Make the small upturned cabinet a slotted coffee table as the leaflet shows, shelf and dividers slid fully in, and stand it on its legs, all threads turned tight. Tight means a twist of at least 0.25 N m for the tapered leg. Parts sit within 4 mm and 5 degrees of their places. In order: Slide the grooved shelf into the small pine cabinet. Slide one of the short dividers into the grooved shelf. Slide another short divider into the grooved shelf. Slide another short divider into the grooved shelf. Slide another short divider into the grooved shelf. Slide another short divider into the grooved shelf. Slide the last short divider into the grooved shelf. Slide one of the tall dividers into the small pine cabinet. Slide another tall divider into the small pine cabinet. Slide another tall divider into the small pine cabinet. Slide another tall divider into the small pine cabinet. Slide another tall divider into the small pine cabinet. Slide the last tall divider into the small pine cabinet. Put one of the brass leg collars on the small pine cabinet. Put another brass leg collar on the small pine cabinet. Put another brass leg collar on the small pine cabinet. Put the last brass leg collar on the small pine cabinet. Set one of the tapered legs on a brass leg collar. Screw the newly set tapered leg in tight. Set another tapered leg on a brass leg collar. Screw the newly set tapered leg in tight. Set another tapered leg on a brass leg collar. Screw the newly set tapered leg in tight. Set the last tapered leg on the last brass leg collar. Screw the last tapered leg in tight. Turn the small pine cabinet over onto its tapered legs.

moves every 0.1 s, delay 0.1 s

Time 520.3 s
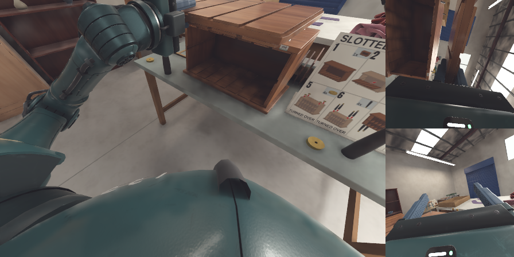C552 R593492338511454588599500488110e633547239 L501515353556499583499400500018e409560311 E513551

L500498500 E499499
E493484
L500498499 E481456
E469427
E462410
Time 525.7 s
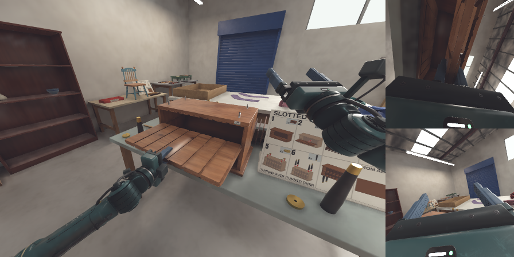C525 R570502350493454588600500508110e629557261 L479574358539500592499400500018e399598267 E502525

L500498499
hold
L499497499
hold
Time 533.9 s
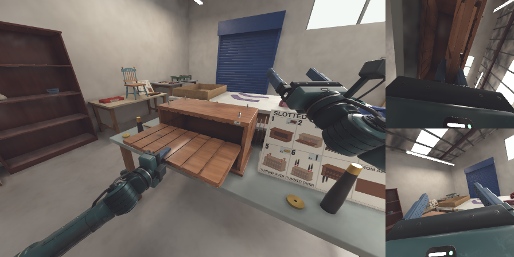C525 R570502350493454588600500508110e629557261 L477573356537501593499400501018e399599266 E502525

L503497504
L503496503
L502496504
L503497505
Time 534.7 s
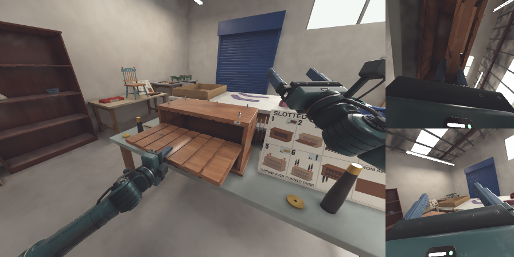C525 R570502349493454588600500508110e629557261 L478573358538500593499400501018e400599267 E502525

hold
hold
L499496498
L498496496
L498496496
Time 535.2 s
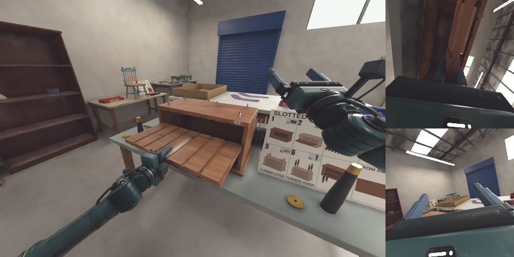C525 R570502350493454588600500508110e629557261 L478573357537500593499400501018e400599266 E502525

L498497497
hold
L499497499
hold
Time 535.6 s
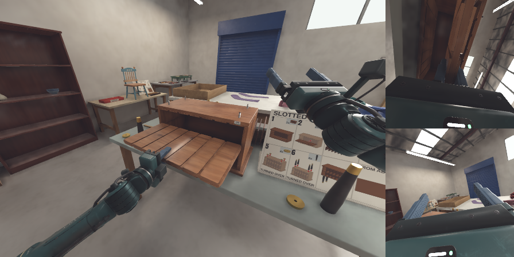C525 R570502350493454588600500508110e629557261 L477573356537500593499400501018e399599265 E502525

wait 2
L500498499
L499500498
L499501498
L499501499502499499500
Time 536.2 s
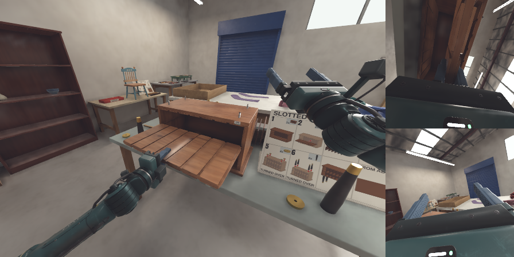C525 R570502350493454588600500508110e629557261 L477574356537500593499400501018e399600264 E502525

L500500500
L502499502
L503497504
L504496504
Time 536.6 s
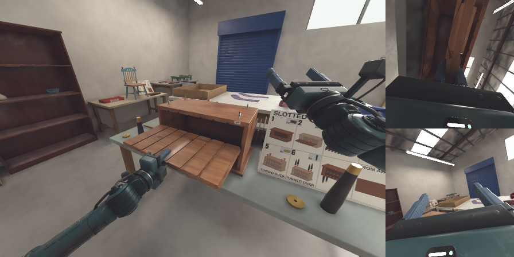C525 R570502350493454588600500508110e629557261 L477576357537501593499400501018e400601265 E502525

L504496504503500498500
L504497505
L500497499
L499497499
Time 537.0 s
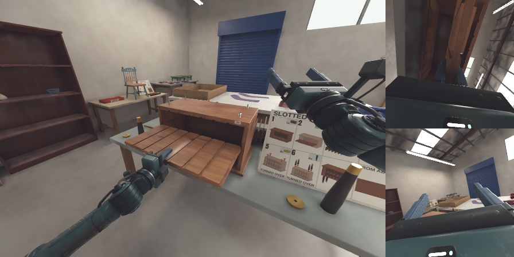C525 R570502349493454588600500508110e629557261 L478576357536501593499400501018e401601265 E502525

hold
hold
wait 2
L499496498
L498496496
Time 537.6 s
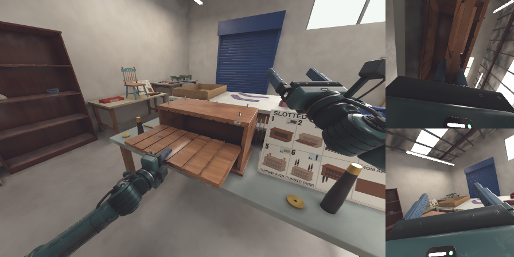C525 R570502350493454588600500508110e629557261 L478576357537501593499400501018e400601264 E502525

L498496496
L499497497
L499497498
L499497498
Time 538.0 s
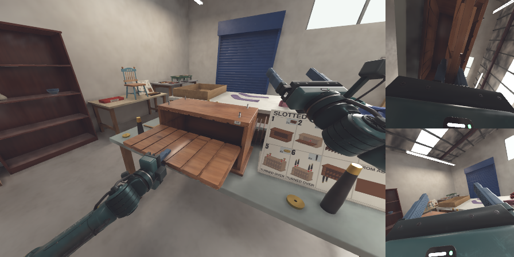C525 R570502350493454588600500508110e629557261 L477575356537501593499400501018e400601263 E502525

hold
hold
hold
L500495500
L501493500
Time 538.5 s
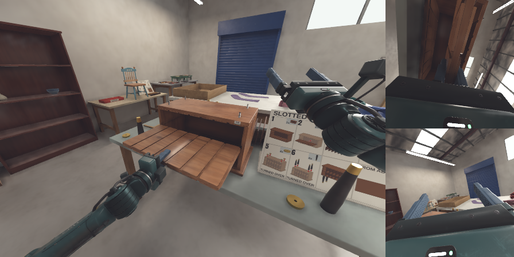C525 R570502350493454588600500508110e629557261 L477575355537501593499400501018e399601263 E502525

L501492501
L502494502
L502495503
L503496503
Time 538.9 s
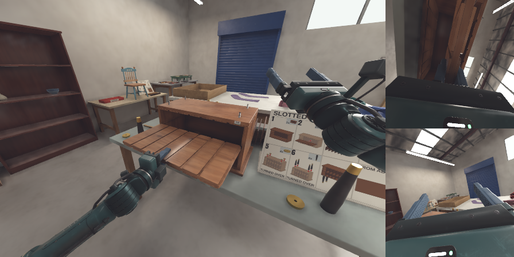C525 R570502349493454588600500508110e629557261 L477574356537501593499400501018e400601265 E502525

L503496503
L503497504
L502496504
L502496504
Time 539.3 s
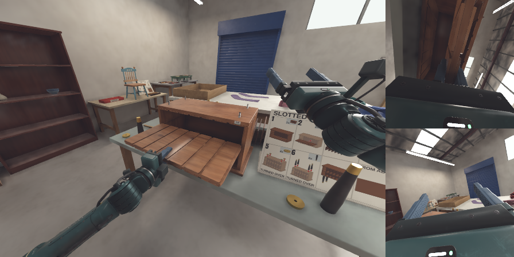C525 R570502350493454588600500508110e629557261 L479574358537501593499400501018e401601266 E502525

L503497504
L503497505
L503497505
L503497505
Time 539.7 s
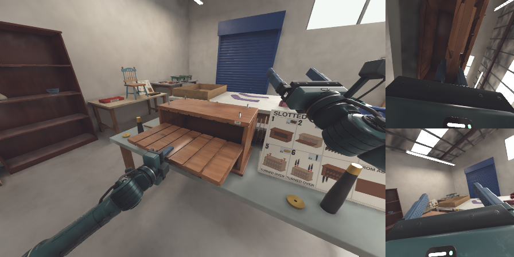C525 R570502350493454588600500508110e629557261 L479574359539501592499400501018e402600268 E502525

L499498499502499499500
hold
L499497498503498498500
hold
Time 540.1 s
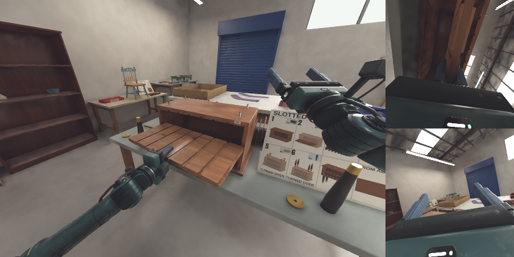C525 R570502349493454588600500508110e629557261 L479574359538501592500400501018e402601267 E502525

hold
L500496500
L499496499502499499500
L497496496502498499500
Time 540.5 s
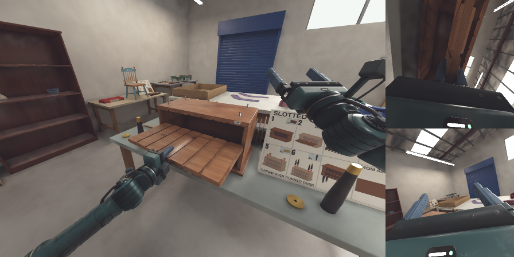C525 R570502350493454588600500508110e629557261 L479574359537501593499400501018e402601267 E502525

L495497495503497498500
L495498494
L496498495503499499500
L497498495503499499500
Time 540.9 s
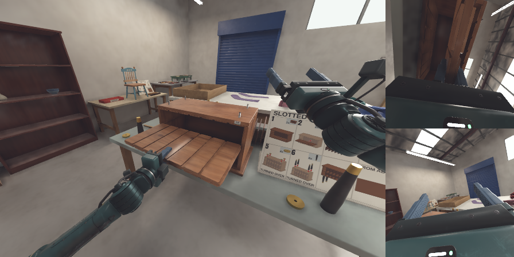C525 R570502350493454588600500508110e629557261 L477574357534500594499400501018e402602264 E502525

L497497496
L498497498
L499497499503499499500
hold
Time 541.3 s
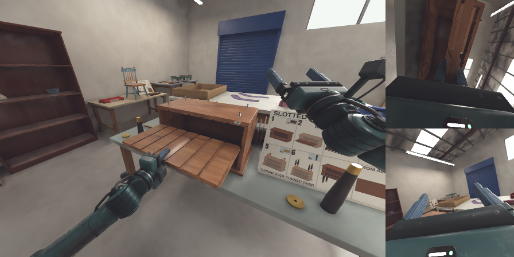C525 R570502350493454588600500508110e629557261 L476575356533500594499400500018e402603263 E502525

hold
hold
hold
hold
L501497501
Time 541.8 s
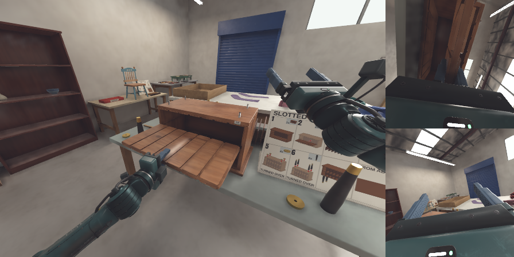C525 R570502350493454588600500508110e629557261 L476575356533500595500400500018e402603263 E502525

L503497503503501498500
L503497504
L503497503
L503497503
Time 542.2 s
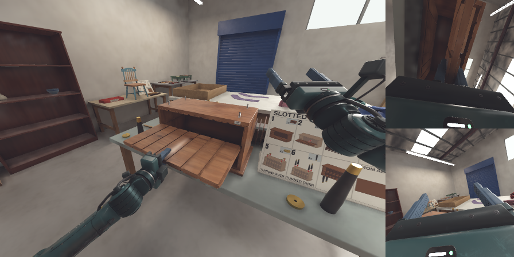C525 R570502350493454588600500508110e629557261 L477575357533500594499400500018e403603264 E502525

L503497504
L503496504
L503496503
L503496503
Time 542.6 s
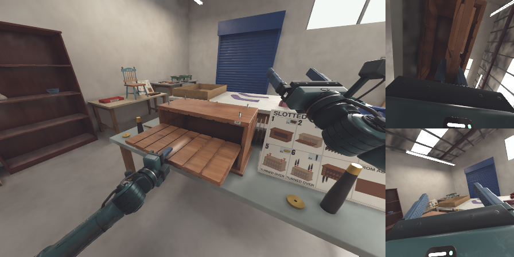C525 R570502350493454588600500508110e629557261 L479575359533500594499400500018e405604265 E502525

L503497504e500496506
L503497504e500496506
L502497504e503500503
L503497503e506503501
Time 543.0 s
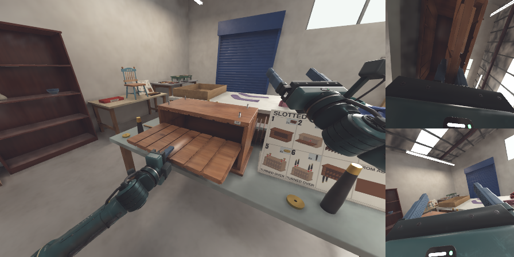C525 R570502350493454588600500508110e629557261 L480575361533499594499400500018e405602268 E502525

L503496504502501499500e506503502
Le505503500
hold
hold
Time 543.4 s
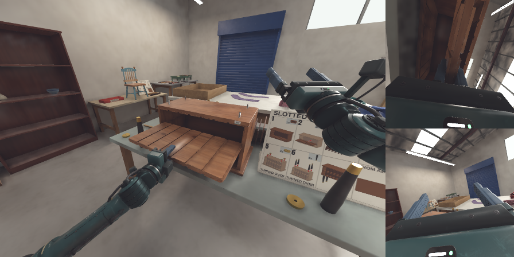C525 R570501350493454588600500508110e629557261 L480575362534500594499400500018e405602269 E502525

hold
L503497504
L506497509
L508497512
L509497513
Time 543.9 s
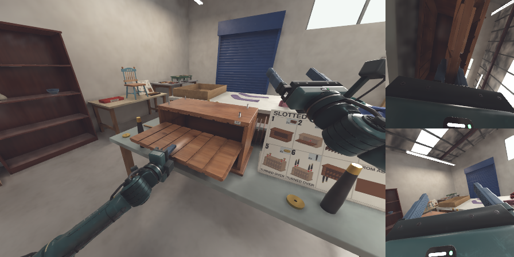C525 R570502350493454588600500508110e629557261 L482575365534500594499400500018e408602271 E502525

L511497515
L512497518
L514497521
L515497522
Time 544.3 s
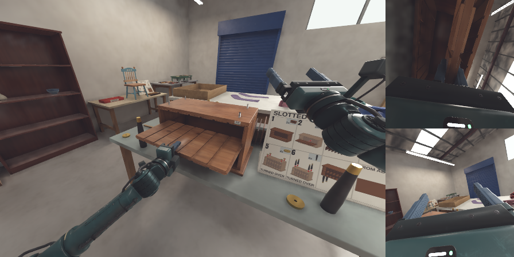C525 R570502350493454589600500508110e629557261 L487575372534500594499400500018e415602277 E502525

L515497522
L515496521
L515496522
L515496522e517491516
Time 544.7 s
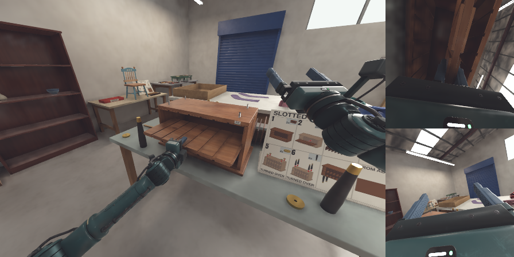C525 R570502350493454589600500508110e629557261 L493575382534500594499400500018e424601283 E502525

L515497521e517490515
L515496521e520493513
L515496521e522494512
L515496522e523493511
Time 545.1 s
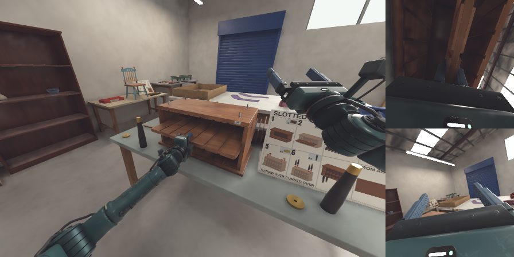C525 R570502349493454588600500508110e629557261 L500575392533500594499400500018e431596290 E502525

L515496521503500499500e525492510
L514496521e524492510
L513496518e523493508
L511496515e519493506
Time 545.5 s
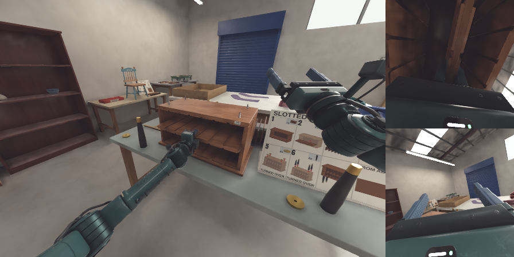C525 R570502349493454588600500508110e629557261 L506575402533500594499400500018e441591295 E502525

L506496508e513497502
L502496501e506502499
Le502503498
Le502503499
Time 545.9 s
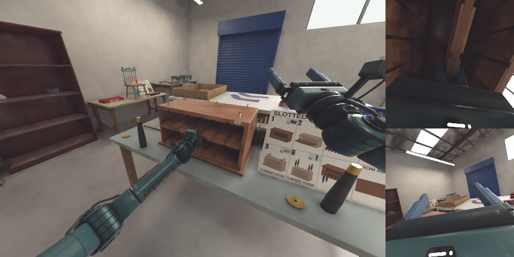C525 R570502350493454588600500508110e629557261 L508575405533500594499400500018e443590296 E502525

Le502503499
Le503503499
L501496499e503503498
L502496501e505501499
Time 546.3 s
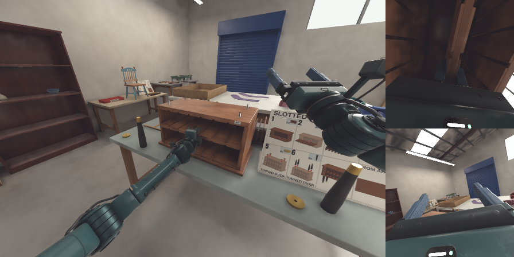C525 R570502349493454588600500508110e629557261 L508575405533500594499400500018e443590296 E502525

L503496503e507500500
L503496504e509500500
L503496504e509501500
L503496503e508501500
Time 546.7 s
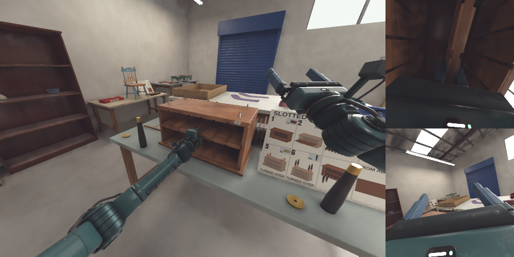C525 R570502349493454588600500508110e629557261 L509575407533500594499400500018e445589297 E502525

L503496503e509501500
L503496504502500499500e509499500
L500498499e499500500
L499497499e497501500
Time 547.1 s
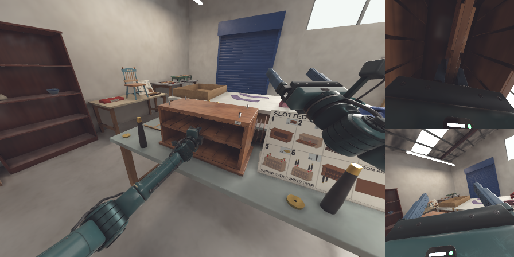C525 R570502349493454588600500508110e629557261 L509575408533500594499400500018e446588297 E502525

Le501502499
L500497499e503503498
Le502503498
Le502503498
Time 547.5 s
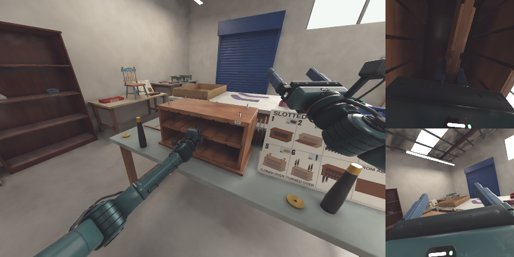C525 R570502350493454588600500508110e629557261 L509575408533500594499400500018e446588298 E502525

Le502503498
Le502503498
L500497499500500500524e502503499
hold
hold
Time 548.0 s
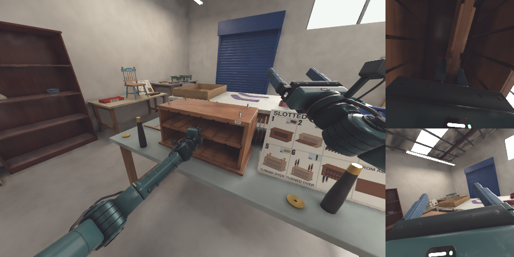C525 R570501350493454588600500508110e629557261 L510574408533500594499400500028e446588298 E502525

hold
hold
hold
L498501497
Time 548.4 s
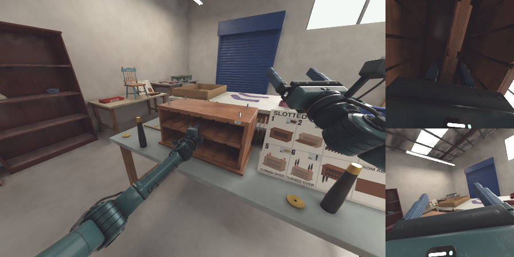C525 R570501350493454588600500508110e629557261 L509574408533500594499400500042e446588298 E502525

L495501487
L491501475
L486501463e471519483
L483497459501499502500e467517482
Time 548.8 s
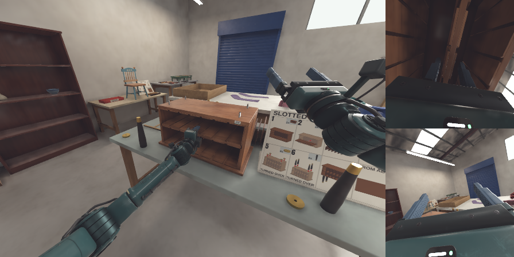C525 R570501350493454588600500508110e629557261 L506574398533500594499400500042e438594293 E502525

L479488464504497507500e468509487
L476480474506496512500
L474475483507495514500
L475473487508494515500
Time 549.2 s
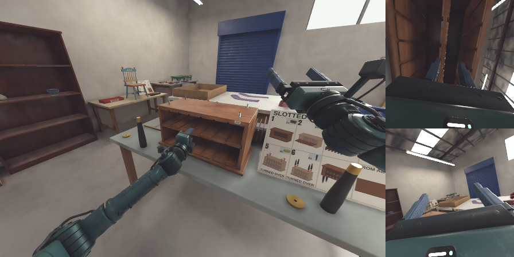C525 R570501350493454588600500508110e629557261 L496567385528497596514401493042e425595289 E502525

L476472487508494516500
L476472487508494516500e476485502
L475473488508494515500e476483502
L475473488508494515500
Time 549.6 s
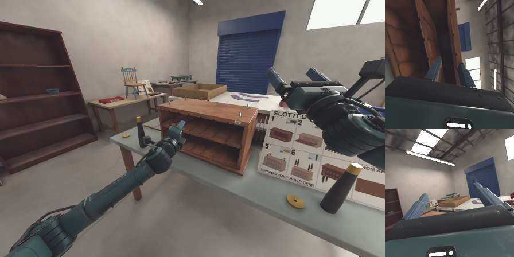C525 R570501350493454588600500508110e629557261 L485555379521491597538409484042e415589290 E502525

L476472488508494515500
L476472487508494515500
L475472487508494516500
L476473487508494516500e477480496
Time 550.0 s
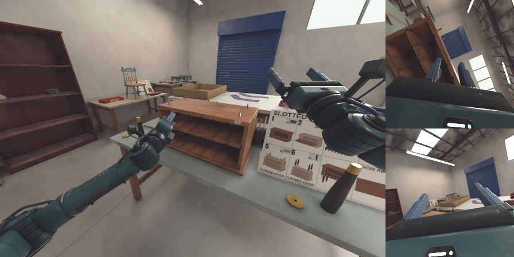C525 R570501350493454588600500508110e629557261 L474543373515484598560423478042e405582289 E502525

L476472487508494515500e478479495
L476472487508494515500e477480493
L476472487508494515500e478481492
L477472487508494515500e479481491
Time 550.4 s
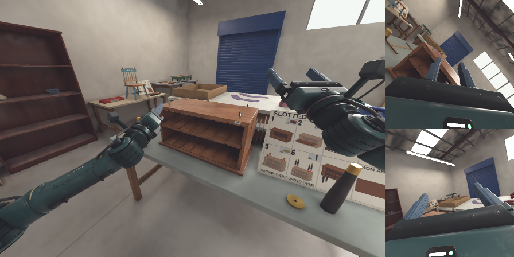C525 R570501349493454588600500508110e629557261 L464531367511475596578442476042e395573286 E502525

L476472487508494515500e480479489
R500500500 L476473487508494515500
L477472486508494516500
L477472486508494516500
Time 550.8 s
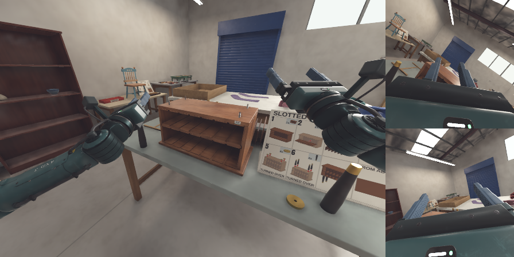C525 R570502350493454588600500508110e629557261 L454519361509466594591465478042e386565280 E502525

L477472487508494515500
L477472487508494515500
L478474487507495514500
L480477488506495513500
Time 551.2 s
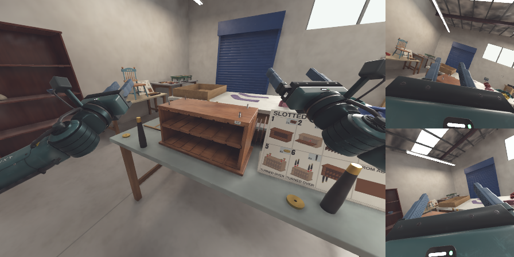C525 R570502350493454588600500508110e629557261 L444507355510458590598489484042e378557271 E502525

L486483491505496509500
L491489495504498506500
L495494498502499503500
hold
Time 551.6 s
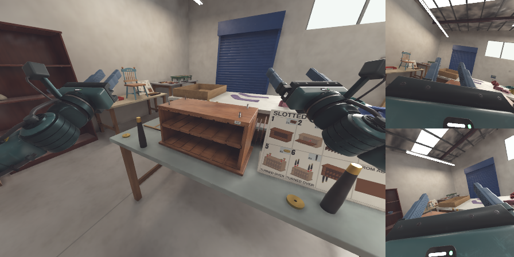C525 R570502350493454588600500508110e629557261 L440501352511454588599500488042e375554266 E502525

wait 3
L500501500
L500502500
hold
hold
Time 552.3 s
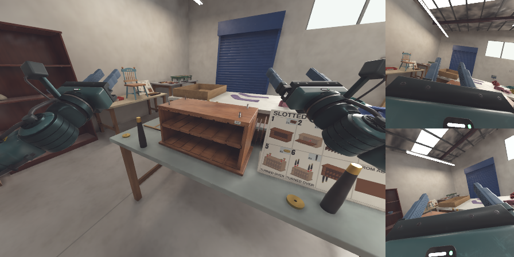C525 R570502350493454588600500508110e629557261 L440502352511454588599500488042e375555266 E502525

hold
R500499500 L500499500e499495499
R500495500e500495500 L500496500e499492499
R500490500e500490500 L500490500e500489499
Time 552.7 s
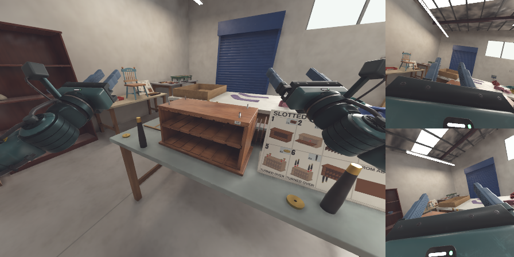C525 R570501350493454588600500508110e629557261 L440502352511454588599500488042e375554266 E502525

R500485500e500485500 L500486500e500485500
R500482500e500482500 L500481500e500482500
R500478500e500479501 L500477500e500479501
R500474500e499478502 L500475500e501479502
